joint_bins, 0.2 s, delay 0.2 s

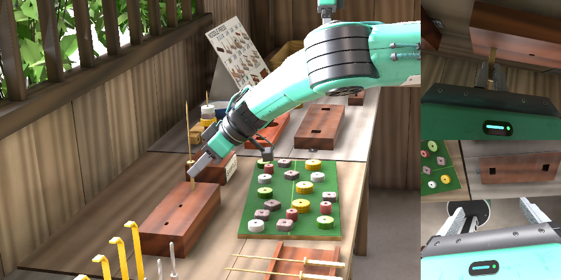R joints 102 73 -85 118 -79 103 -134, 472 -382 309, 0 0 -100, 0 -100 0, 110. L joints 92 21 -117 87 42 -49 87, 761 66 99, 70 -9 -71, 12 99 0, 11. Torso joints 603. Camera 476 1330 608, 18 -93 -32, -98 -17 -6

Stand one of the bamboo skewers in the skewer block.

128 128 128 128 128 128 128 255 124 128 128 126 124 129 129 0 128
